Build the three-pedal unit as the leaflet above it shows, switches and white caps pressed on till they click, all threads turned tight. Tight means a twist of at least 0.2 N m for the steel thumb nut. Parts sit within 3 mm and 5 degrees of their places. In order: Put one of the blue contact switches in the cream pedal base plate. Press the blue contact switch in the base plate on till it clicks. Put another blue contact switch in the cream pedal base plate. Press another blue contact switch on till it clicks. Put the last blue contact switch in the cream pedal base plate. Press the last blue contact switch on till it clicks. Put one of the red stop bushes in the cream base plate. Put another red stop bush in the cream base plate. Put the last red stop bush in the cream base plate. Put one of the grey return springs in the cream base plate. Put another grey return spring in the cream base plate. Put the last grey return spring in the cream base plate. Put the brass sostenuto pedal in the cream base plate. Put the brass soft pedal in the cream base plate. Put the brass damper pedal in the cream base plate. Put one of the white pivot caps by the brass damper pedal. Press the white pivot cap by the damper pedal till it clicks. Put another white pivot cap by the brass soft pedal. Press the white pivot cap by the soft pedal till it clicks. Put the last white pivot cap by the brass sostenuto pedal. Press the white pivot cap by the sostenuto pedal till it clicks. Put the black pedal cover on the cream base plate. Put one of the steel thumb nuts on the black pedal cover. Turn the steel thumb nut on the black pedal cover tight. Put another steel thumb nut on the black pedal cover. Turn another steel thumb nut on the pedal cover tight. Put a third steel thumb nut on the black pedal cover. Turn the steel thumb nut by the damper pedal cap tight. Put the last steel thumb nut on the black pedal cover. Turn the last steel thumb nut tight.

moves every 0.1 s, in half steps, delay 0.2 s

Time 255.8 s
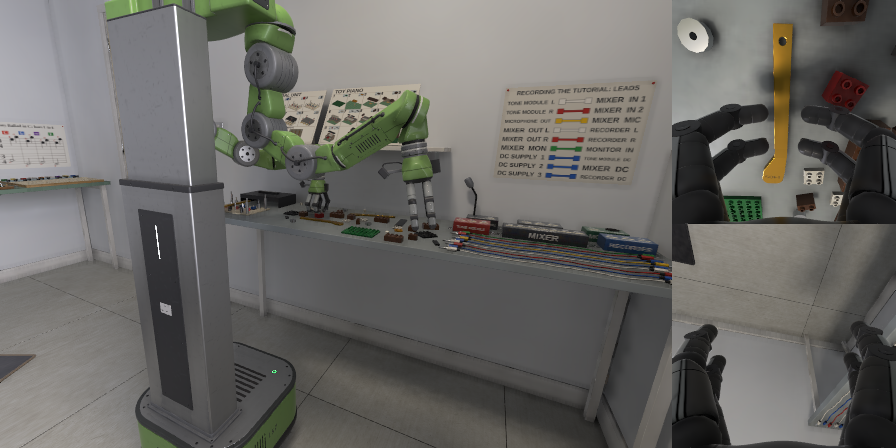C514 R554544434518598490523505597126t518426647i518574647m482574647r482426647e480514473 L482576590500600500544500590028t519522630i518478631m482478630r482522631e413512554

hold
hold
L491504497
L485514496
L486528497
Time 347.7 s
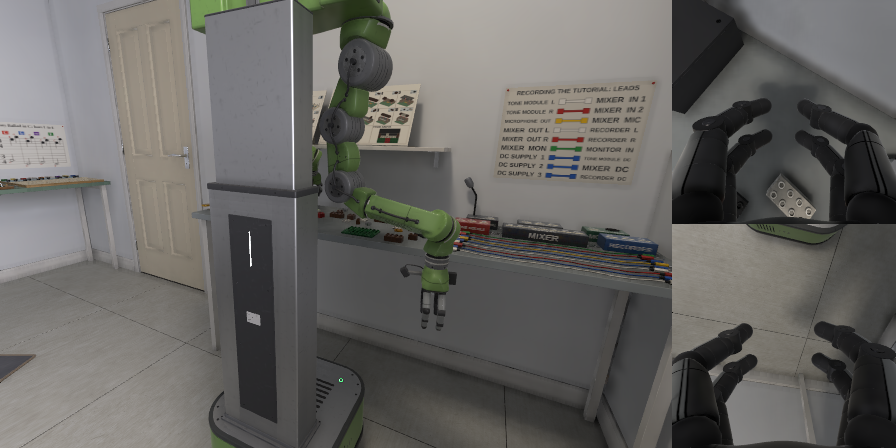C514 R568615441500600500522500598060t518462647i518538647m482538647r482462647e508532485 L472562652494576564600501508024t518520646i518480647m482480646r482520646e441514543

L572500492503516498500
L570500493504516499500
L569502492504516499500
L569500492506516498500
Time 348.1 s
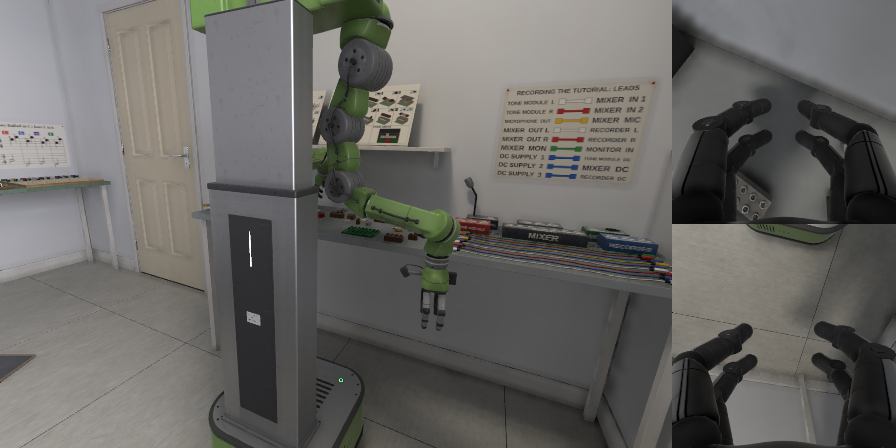C514 R568615441500600500522500598060t518462647i518538647m482538647r482462647e508532485 L489563651503575567600500495024t518520646i518480647m482480646r482520646e446514544

L568500493508516497500
L568500493508516497500
L568500490506516498500
L569500492506516498500
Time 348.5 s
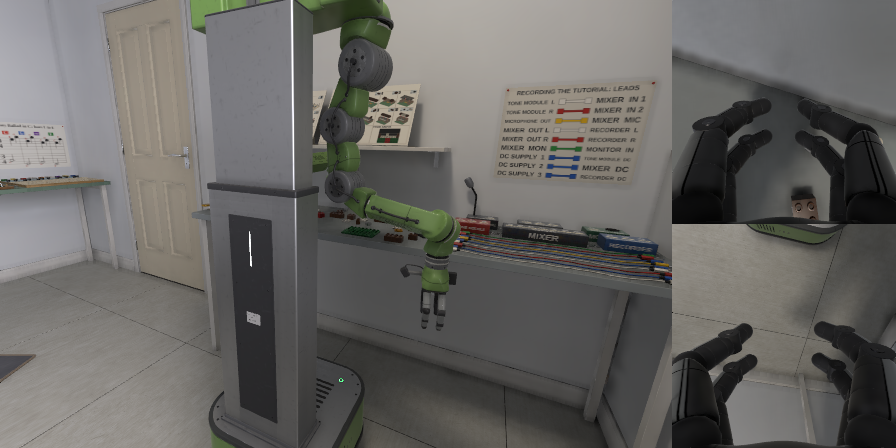C514 R568615441500600500522500598060t518462647i518538647m482538647r482462647e508532485 L505563649511572569599500484024t518520646i518480647m482480646r482520646e450514545

L568502493505516497500
L569500492505516497500
L569500492503516498500
L568500493503518498500
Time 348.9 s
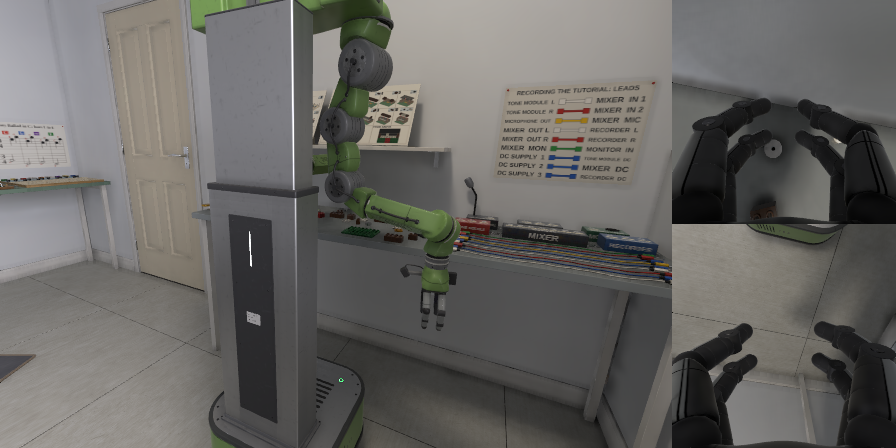C514 R568615441500600500522500597060t518462647i518538647m482538647r482462647e508532485 L520564648520569570596500473024t518520646i518480647m482480646r482520646e456514547

L568502493502518499500
L566504494498516501500
L554508495496512501500
L532516498494508502500
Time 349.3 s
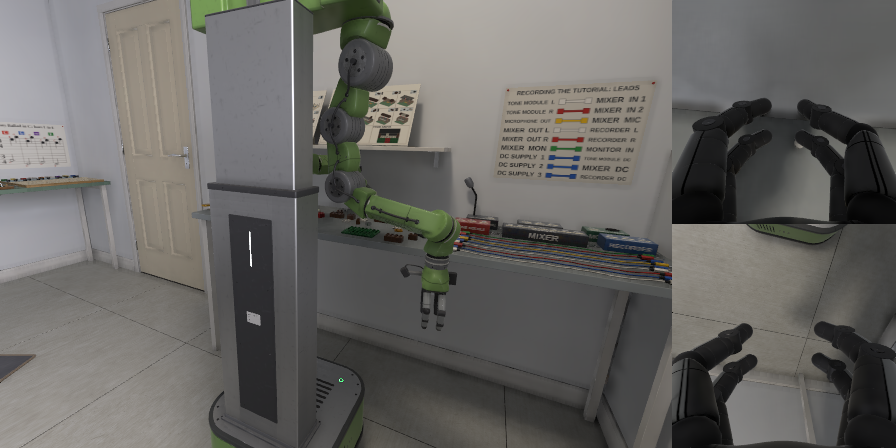C514 R568615441500600500522500598060t518462647i518538647m482538647r482462647e508532485 L536564646529567569592500461024t518520646i518480647m482480646r482520646e462512550

L513520498492504503500
L503518501492502503500
L499510498494500502500
L497504499
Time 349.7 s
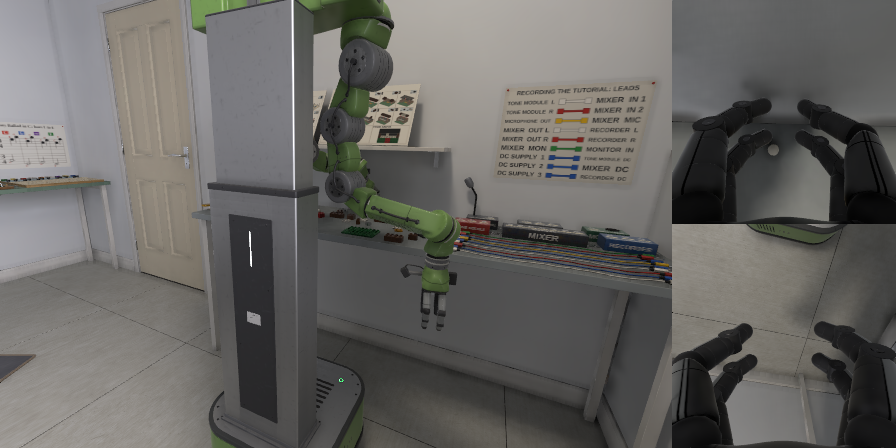C514 R568615441500600500522500598060t518462647i518538647m482538647r482462647e508532485 L544568645531570564590501456024t518520646i518480647m482480646r482520646e469508554

hold
hold
hold
hold
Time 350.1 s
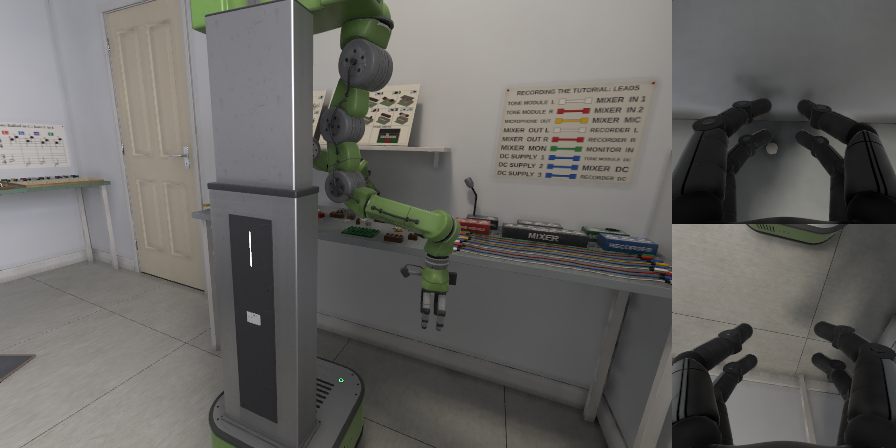C514 R568615441500600500522500598060t518462647i518538647m482538647r482462647e508532485 L544570645530572562590500456024t518520646i518480647m482480646r482520646e470507556

hold
L496498501
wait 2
L496498498
L491498497
L484500494
L478510493
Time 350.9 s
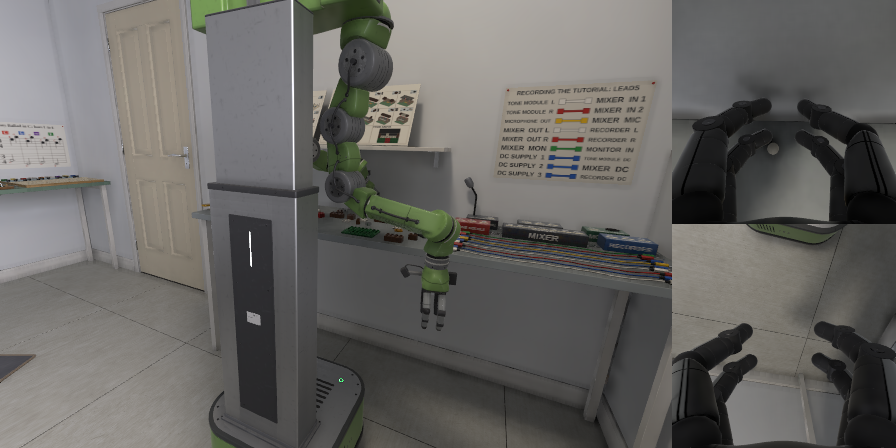C514 R568615441500600500522500598060t518462647i518538647m482538647r482462647e508532485 L544570646530572562590500456024t518520646i518480647m482480646r482520646e469507556

L477520494
L485528496
L493532497
L499526498
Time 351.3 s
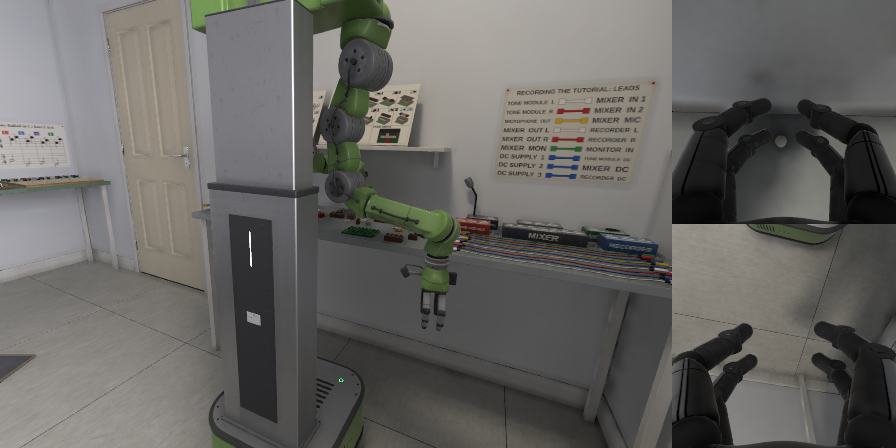C514 R568615441500600500522500598060t518462647i518538647m482538647r482462647e508532485 L540572645530572562590500456024t518520646i518480647m482480646r482520646e466509554

L499518498
hold
hold
hold
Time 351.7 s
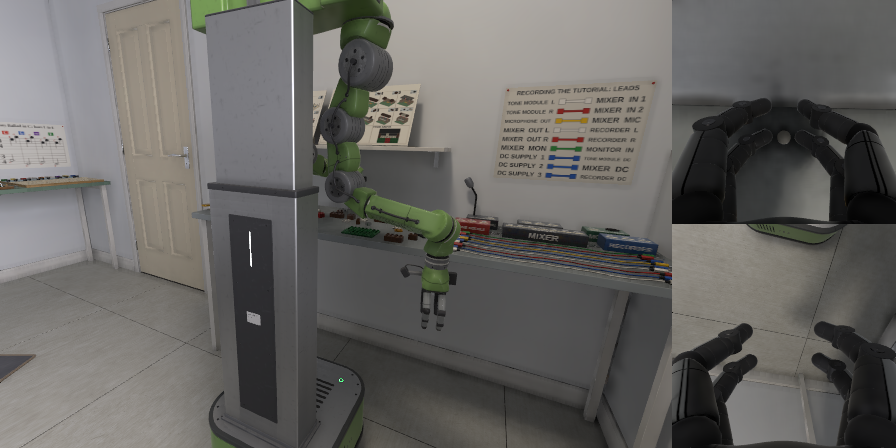C514 R568615441500600500522500598060t518462647i518538647m482538647r482462647e508532485 L540578644530572562590500456024t518520646i518480647m482480646r482520646e467510554

Lt500498500i500503500m500502500r500498500
Lt500496500i500505500m500505500r500495500
Li500505500
Lt500496500i500505500m500505500r500495500
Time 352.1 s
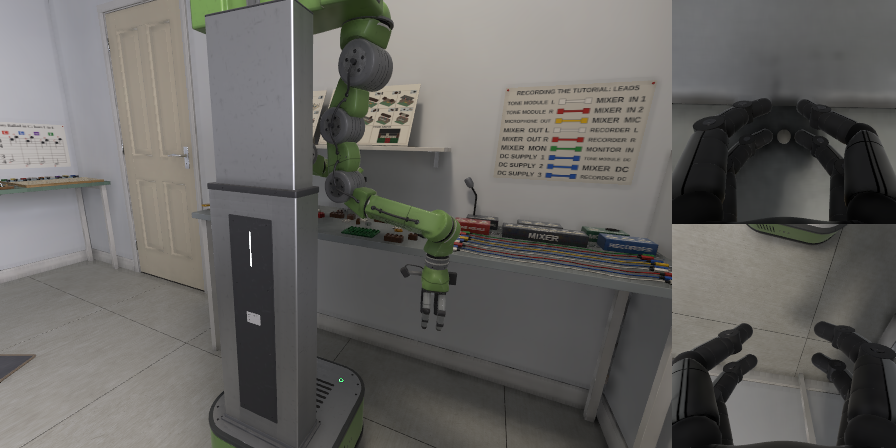C514 R568615441500600500522500597060t518462647i518538647m482538647r482462647e508532485 L540578644530572562590500456022t518519646i518481647m482481646r482519646e467511554

Lt500501500i500502499m500501500r500499500
Lt500496499i500507498m500506498r500494498
Lt500491497i500514495m500514495r500486495
Lt500486495i500520491m500521491r500480491
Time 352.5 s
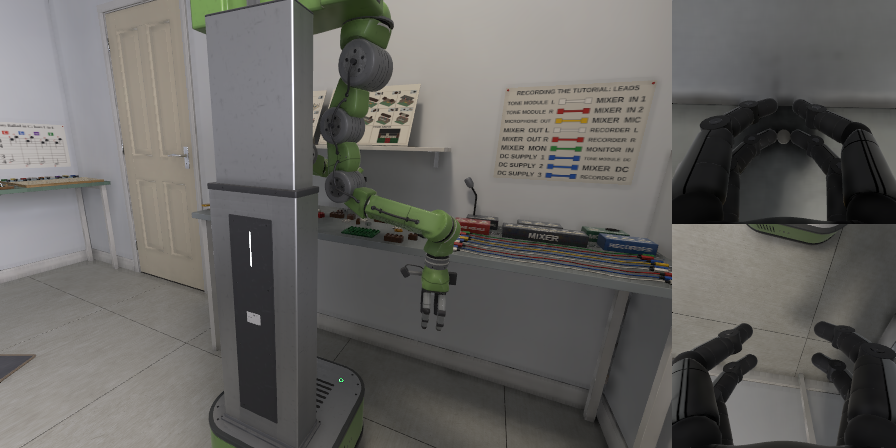C514 R568615441500600500522500598060t518462647i518538647m482538647r482462647e508532485 L540578644530572562590500456014t518516646i518486646m482485647r482515647e467511554

Lt500489495m500520491r500480491
Lt500505503i500491504m500500501r500500501
Lt500505503m500499501
L499490498
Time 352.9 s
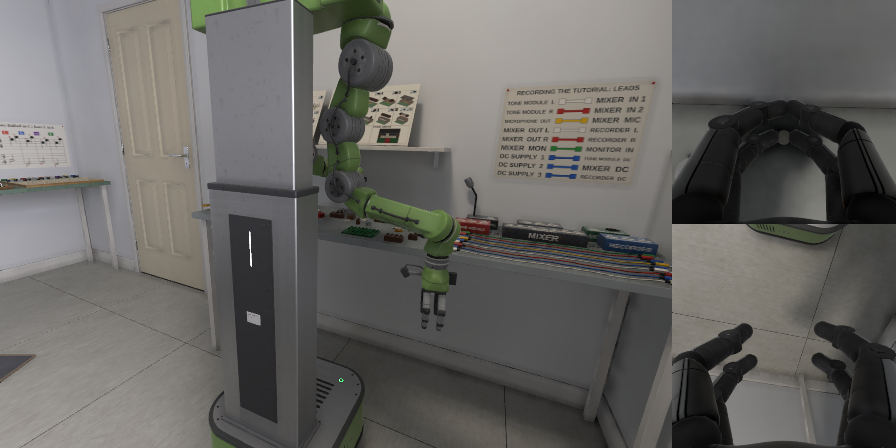C514 R568615441500600500522500598060t518462647i518538647m482538647r482462647e508532485 L540578644530572562590500456000t518508644i518497643m482488646r482513646e467511554

L499478498
L497464499r500498500
L497456499i500499500
L498460501m500502500r500497500
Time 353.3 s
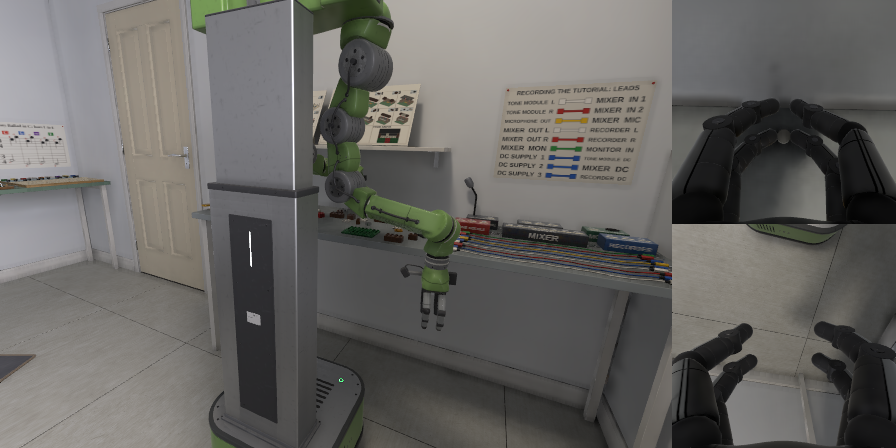C514 R568615441500600500522500598060t518462647i518538647m482538647r482462647e508532485 L540575644530572562590500456009t518513647i518488647m482486647r482515647e467510554

L500470500r500497499
L499486498
Lm500503499
hold
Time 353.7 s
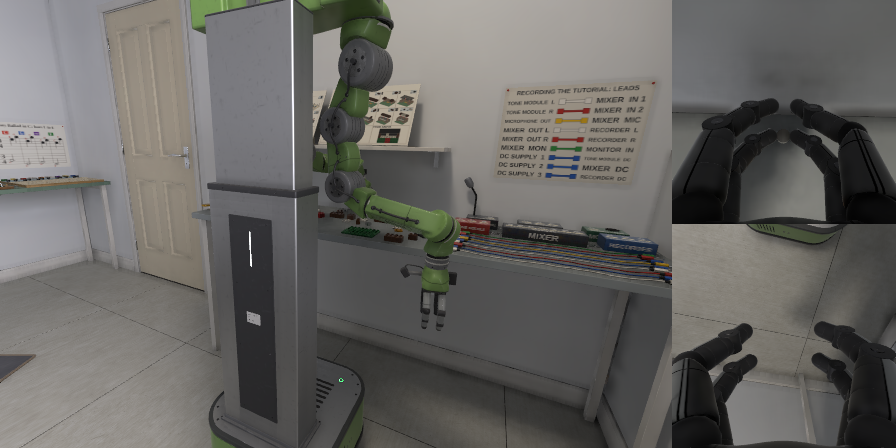C514 R568615441500600500522500597060t518462647i518538647m482538647r482462647e508532485 L540568644531572562590500456010t518513647i518487647m482485648r482514648e466509553

Lm500504498r500497498
L497496499
L493496500
L483498500502498499500
